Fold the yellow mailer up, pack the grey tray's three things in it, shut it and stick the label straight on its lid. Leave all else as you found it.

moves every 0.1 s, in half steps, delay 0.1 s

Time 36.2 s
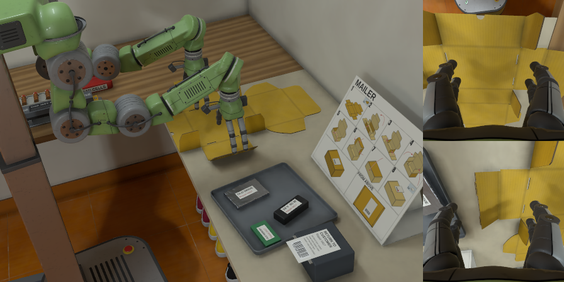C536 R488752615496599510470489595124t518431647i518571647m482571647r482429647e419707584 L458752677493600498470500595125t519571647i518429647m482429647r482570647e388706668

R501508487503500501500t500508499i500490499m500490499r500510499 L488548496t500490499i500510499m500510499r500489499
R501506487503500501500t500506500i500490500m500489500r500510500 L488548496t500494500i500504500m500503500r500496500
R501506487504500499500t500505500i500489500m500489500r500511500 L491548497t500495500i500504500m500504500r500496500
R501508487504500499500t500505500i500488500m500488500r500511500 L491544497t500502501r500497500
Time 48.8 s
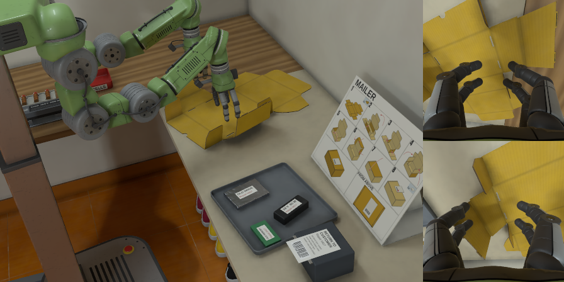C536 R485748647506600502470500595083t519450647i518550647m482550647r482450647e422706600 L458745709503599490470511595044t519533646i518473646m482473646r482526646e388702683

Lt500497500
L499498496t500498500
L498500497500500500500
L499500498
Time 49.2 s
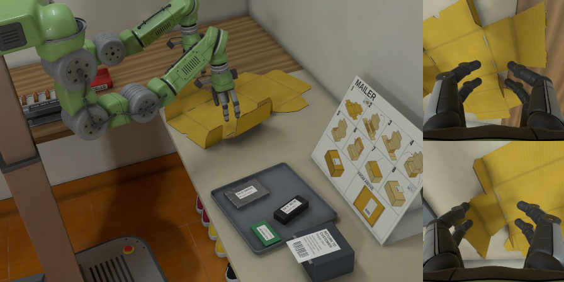C536 R485748647506600502470500595084t519450647i518550647m482550647r482450647e422707600 L458745709503599490470510595045t519531646i518470646m482469646r482531647e389702683

R497498499
R496498498
hold
hold
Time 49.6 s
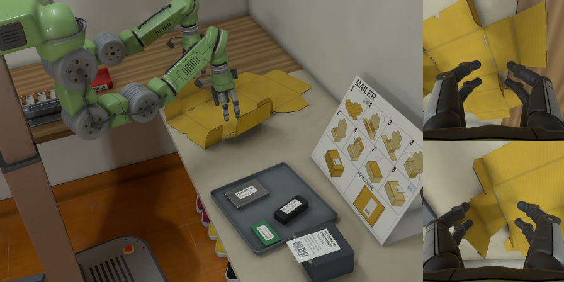C536 R485748647506600502470500595084t519450647i518550647m482550647r482450647e422707600 L458745709503599490470511595045t519531646i518470646m482469646r482531647e389702683

hold
R494498494503494491500t500507500i500494500m500495500r500506500 L498504475501494502500t500506500i500494500m500494500r500506500
R489496490508490483500t500512500i500489500m500489500r500511500 L500510452502490503500t500511500i500488500m500488500r500511500
R484494487511488481500t500512500i500488500m500488500r500512500 L500512441502488503500t500516500i500483500m500484500r500516500
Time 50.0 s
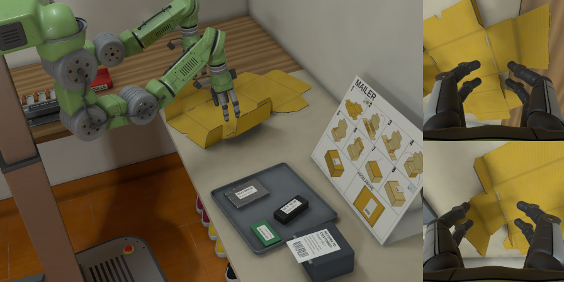C536 R484748646512599505467499594073t519456647i518545647m482546647r482455647e419710597 L458746705502600491466510594054t519536647i518465646m482465647r482535647e388702681

R486494485513488480500i500488500m500488500r500512500 L500510441502486503500t500518500i500481500m500482500r500518500
R487496487510488479500t500507500i500488500m500488500r500512500 L500514441502486503500t500518500i500481500m500481500r500519500
R488496489510488479500t500511500i500488500m500488500r500512500 L502516444502488503500t500518500i500482500m500482500r500519500
R489496490510488479500t500512500i500488500m500488500r500512500 L504520447502488503500t500512500m500487500
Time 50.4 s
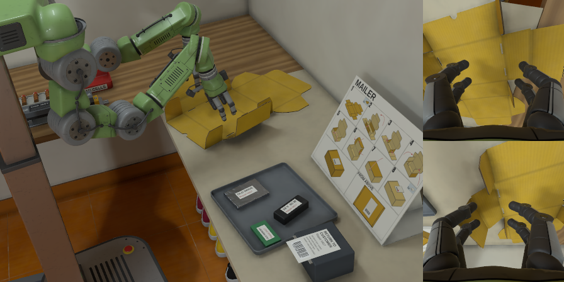C536 R482746644526595515458497591048t519467647i518531647m482532647r482469647e410717590 L459749692500600493457507590099t519558647i518443647m482443647r482557647e386703675

R488496489510486479500t500513500i500488500m500488500r500512500 L502524451502486503500t500506500i500493500
R488496489510486479500t500512500i500488500m500488500r500512500 L502526458502488503500
R487496487510488479500t500510497i500487496m500487496r500513496 L503528467501490504500
R488496489511488481500t500502500i500499500m500498500r500502500e455514465 L504532476501490504500
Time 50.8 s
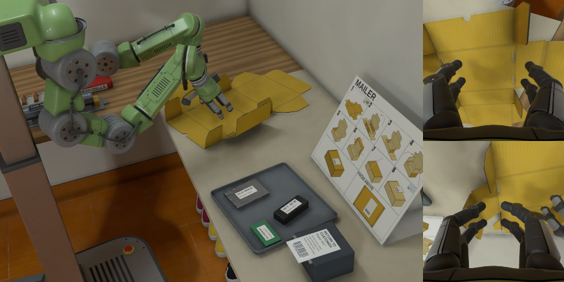C536 R480746642539589525449498586019t519483646i518517646m482518646r482483646e401723583 L460755684498600494449504586112t519564647i518436647m482436647r482564647e386705672

R488498489511488481500t500503499i500497499m500497499r500503499 L504532481501490502500
R489500490510488479500t500513495i500483493m500483493r500517493 L502534482503492501500
R488502493509488480500t500501501i500500501m500500501r500500501 L502534482501492502500
R490506492509490485500t500504499i500494498m500494498r500506498 L505534482501490502500
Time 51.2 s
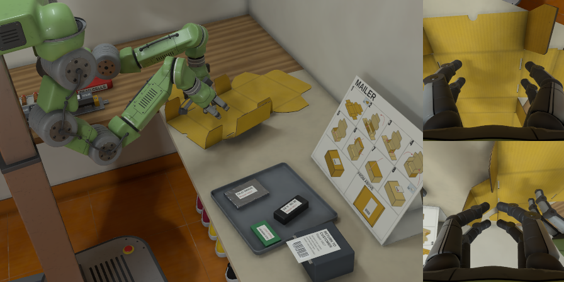C536 R478745640548580536441500581000t518491643i518507642m482507643r482493642e392726576 L461762680496600495443502582112t519564647i518436647m482436647r482564647e387707670

R492512491507494488500t500493503i500509504m500509504r500491504 L505534482501490502500
R494518494 L502534484501494502500
R495522496501498497500 L501534490501496502500
R497524499 L499534496
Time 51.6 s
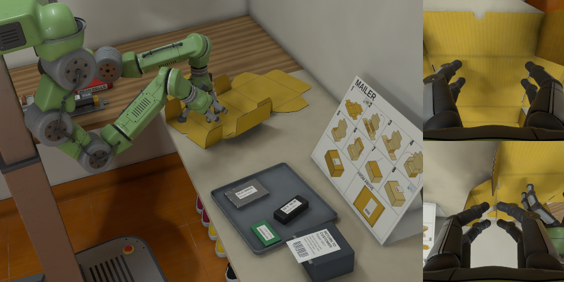C536 R477749639551577539438500579014t519485646i518515646m482515646r482485646e387728572 L462770677494600496439500579112t519564647i518436647m482436647r482564647e389710669

R497524499 L499534498
R498514501 L497534499
L497532499
L494528499r500499500
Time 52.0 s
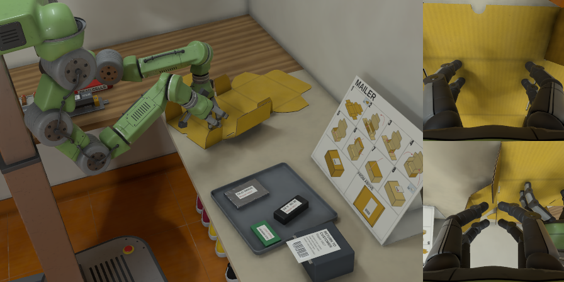C536 R477752639551576540438500579015t519484646i518515646m482516646r482484646e386729572 L462775676496600496439500579112t519564647i518436647m482436647r482566646e389712669

hold
Lr500497501
hold
hold
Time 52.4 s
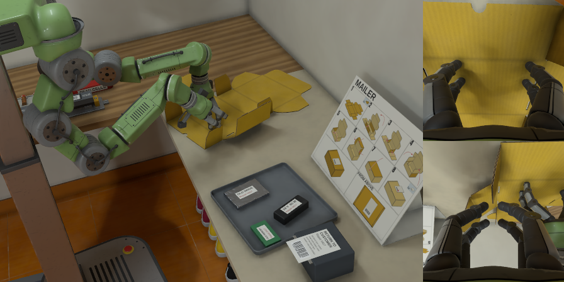C536 R477752639551576540438500579015t519484646i518515646m482516646r482484646e386729572 L462775676497600497439501579112t519564647i518436647m482436646r482566646e388712669

Lr500496502
hold
R505502504 Lr500495502
hold
Lr500494502
hold
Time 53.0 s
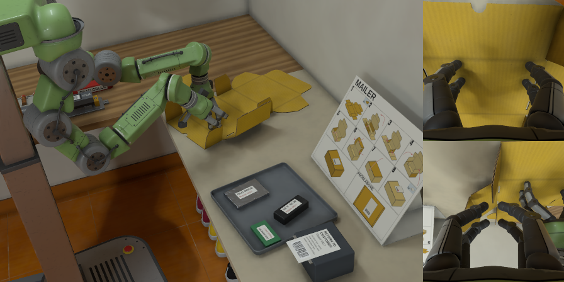C536 R477752639551576540438500579015t519484646i518515646m482516646r482484646e386729572 L462775676497600497439501579112t519564647i518436647m482436646r482566646e388712669

hold
R501516502 Lr500493503
R501530502
R499538503499502503500
R501534504t500502500i500498500m500498500r500502500 L496526501
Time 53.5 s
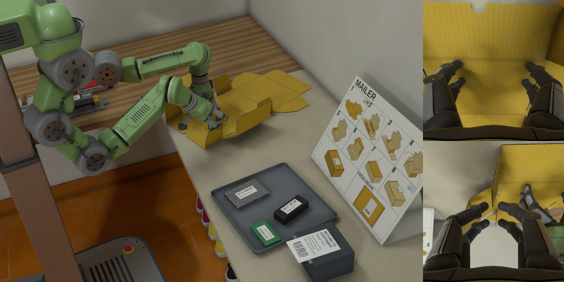C536 R477756639551577539438501579015t519484646i518515646m482516646r482484646e385730571 L462775676497600497439500579112t519564647i518436647m482436646r482566646e388712668

R502522503t500504500i500496500m500495500r500504500 Lr500492502
Rt500504500
Rt500504500i500496500m500495500r500504500
Rt500504500i500496500m500495500r500504500 Lr500491502
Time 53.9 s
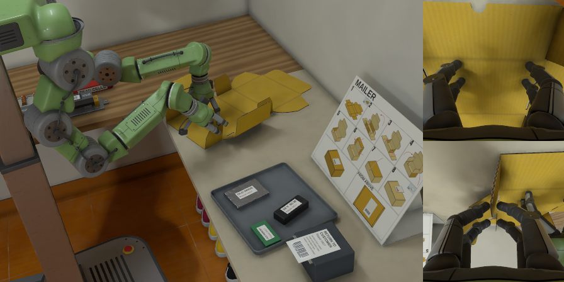C536 R477760639551577539439500579008t519488646i518512646m482512647r482488646e385730571 L462775676497600497439500579112t519564647i518436647m482436646r482565646e388712669

Rt500504500i500496500m500495500r500504500
Rt500504500i500496500m500495500r500505500
Rt500504500i500496500m500495500r500505500 Lm500500501
Rt500501500i500499500m500499500r500502500 Lr500490502
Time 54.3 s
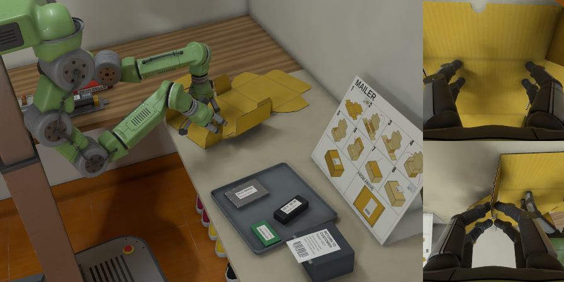C536 R477760639551577539439500579001t519492647i518509647m482507647r482492647e385730571 L462775677497600497439500579112t519564647i518436647m482436646r482565646e388712669

Rt500508496i500487494m500487494r500512494
Rt500517490i500475485m500475485r500524485
Rt500523486i500467478m500467477r500532478 Lr500490503
hold
R507498507494500509500t500522487
R513498513488500518500m500469479 Lr500489503
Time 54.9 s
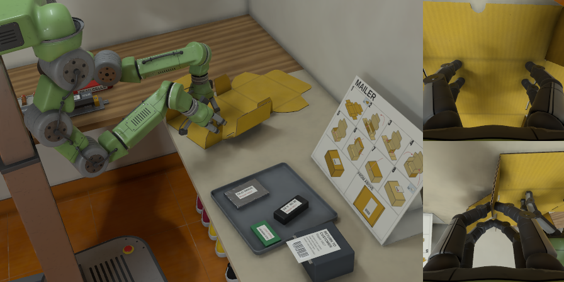C536 R477760639551577539439500579000t519494646i518507645m482504645r482495645e385730571 L462775677497600497439500579112t519564647i518436647m482435646r482565646e388712669

R523496521478500529500
R529498526472500537500 Lm500501502
R533500533466498543500
R535504535465498545500 L494526499496500505500r500489503
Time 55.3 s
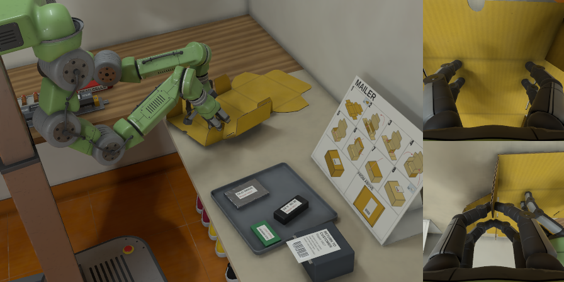C536 R480759643531592525439500579000t519494646i518507645m482504645r482495645e405723586 L462775677497600497439500579112t519564647i518436647m482435647r482565646e388712669

R535508535466500543500
R532510531472500537500 Lm500502500r500489503
R526512526484500523500
R521510522494500509500
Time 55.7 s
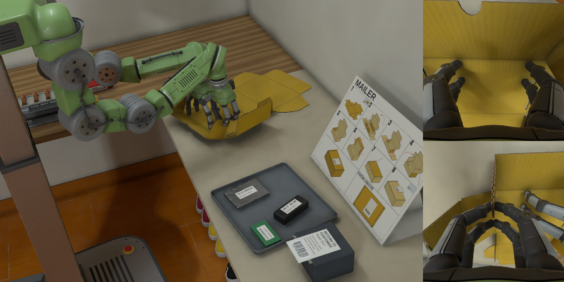C536 R486760649504600503439500579000t519494645i518507645m482504645r482495645e425710601 L462775677497600497439500579112t519564647i518436647m482435647r482565647e388712668

R513508513 L494526499r500488503
hold
hold
R512510511503500498500
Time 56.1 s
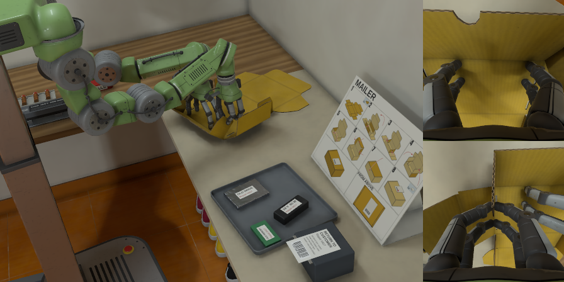C536 R488761650502600501439500579000t519494645i518507645m482504645r482495645e427709603 L462775677497600498438500579112t519564647i518436647m482435646r482565647e388712668

R522516519504500495500
R526522521506500494500 Lm500503501
R524524518506500494500 Lr500487503
R520528516506500494500 Lr500487502
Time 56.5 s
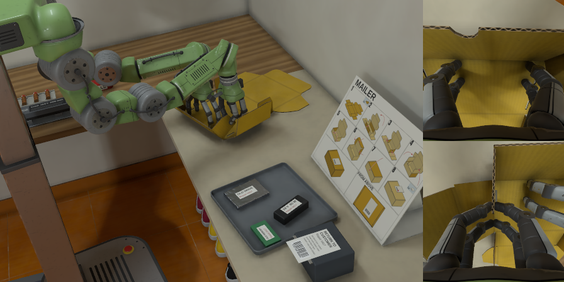C536 R491764653505600504438500579000t519494645i518507645m482504645r482495645e429710605 L462775677497600498438500579112t519564647i518436647m482435646r482565647e388712668

R517530515506500494500
R515530512505500492500
R513528508505500492500 Lm500504501
R506520506 Lr500487503
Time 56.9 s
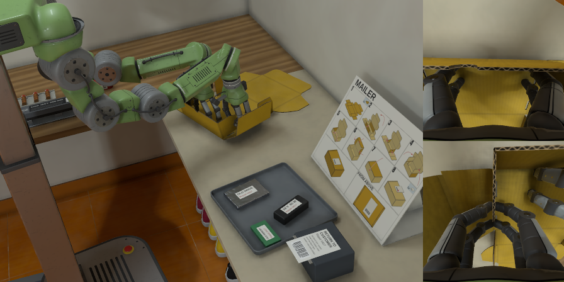C536 R495768656508599506438500579000t519494645i518507645m482504645r482495645e429712605 L462775677497600498438500579112t518564647i518436647m482435646r482564646e388712669

R504514502503500498500
Lm500505502
Rt499517491i501475486m500475485r500524486
Rt500506497i500491496m500491496r500509496
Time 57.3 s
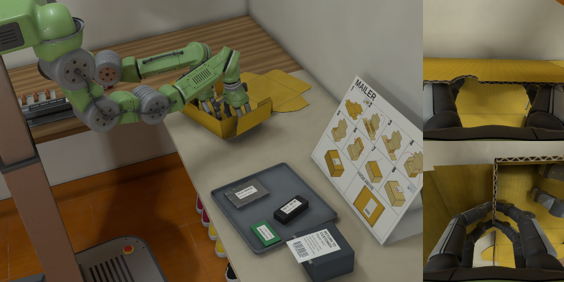C536 R495769656510599508438500579000t519494645i518507645m482504646r482494645e429712605 L462775677497600498438500579112t518564647i518436647m482435646r482564646e389712669

Rt500499500i500501500m500501500r500499500 Lm500506502
Rt500499500m500501500r500499500
Rt500498500i500501500m500501500r500499500 Lr500486504
Rt500498500i500502500m500502500r500498500
Rt500494500i500506500m500507500r500495500 Lm500506502
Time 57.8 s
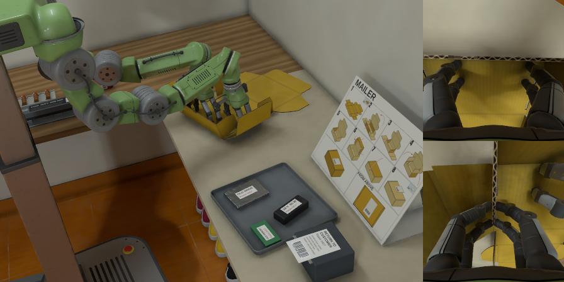C536 R495770656510599508438500579001t519492646i518509646m482507646r482492646e429712605 L462775677497600498438500579112t519564647i518436647m482435646r482565646e388712668

Rt500494500m500508500r500493500 Lm500506502
Rt499494501i500505501m500507500
Rr500496501 Lm500507502
R501496502t499496501i500503501m500504501r500496501 L496520501t500498500i500503500r500490502
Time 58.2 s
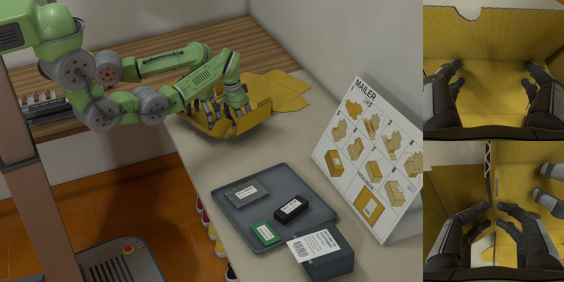C536 R495770656510599508438500579014t519485646i518515646m482514646r482486646e429713604 L462775677497600498438500579112t519564647i518436647m482435646r482565647e388712668

R505478504498500501500t500492500i500508500m500509500r500491500 L503490508497500502500t500492500i500508500m500510501r500490500
R507456507498500504500t500487500i500514500m500514500r500486500 L512452518498500501500t500489500i500512500m500513500r500488500
R508444509498500504500t500484500i500517500m500517500r500483500 L519418526501500497500t500490500i500512500m500511500r500490499
R505440508498500504500t500482500i500519500m500519500r500481500 L514406529502500496500t500494500i500512500m500510500r500490500
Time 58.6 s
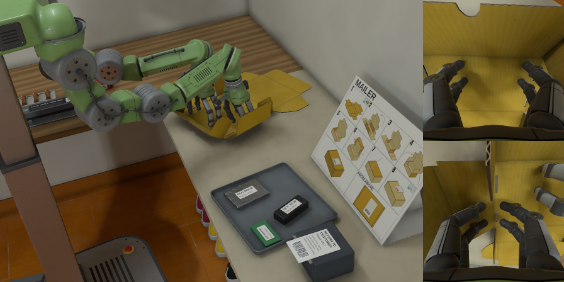C536 R497764658508599507438499579033t518475647i518524646m482524646r482476646e431708606 L465769679497600497438500579094t519555647i518445647m482446647r482554647e390708670

R504444509497500502500t500482500i500519500m500519500r500481500 L506408532504500495500t500496500i500512500m500512500r500489500
R506448513497500502500t500483500i500518500m500518500r500482500 L502412537504500495500t500495500i500512500m500511500r500488500
R506454517498500504500 L486434552499500496500t500493500i500512500m500511500r500489500
R508458519498500504500 L471456569495500496500t500492500i500512500m500512500r500488500
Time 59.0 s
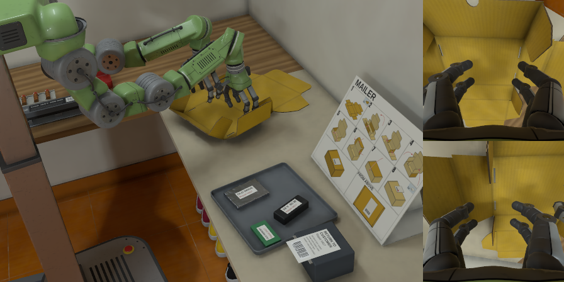C536 R498753660506600505438500579076t518453647i518545647m482546647r482454647e435701610 L466750687501600500438501578074t519549647i518459647m482458647r482542647e391701673

R504474514 L456478576494500494500t500491500i500505500m500510500r500495500
R501490504 L448488577494500494500t500492500i500505500m500505500r500495500
L441494579492500495500t500489500m500503500r500496500
L447494573492500495500t500497500i500507499m500507499r500493499
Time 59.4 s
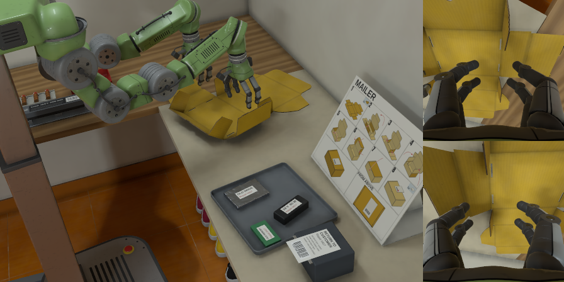C536 R499748663505600504438500579083t518450647i518549647m482550647r482451647e436697612 L459746701504600495438506578057t519540647i518466647m482467647r482535647e385701677

L466498543t500490498i500519496m500519496r500480496
L488498515t500497500i500501500m500500499r500499500
Lt500497500i500496501m500495501r500504501
Lm500490502
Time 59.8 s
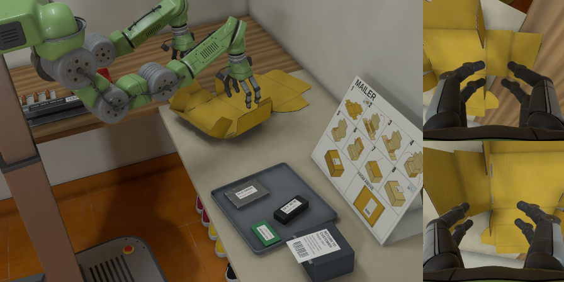C536 R499748663505600504438500579084t518450647i518549647m482550647r482450647e436697612 L451745711507599492438511578038t519530646i518477645m482477645r482523646e381701681

hold
Li500498500r500502500
R495498496
R494496494
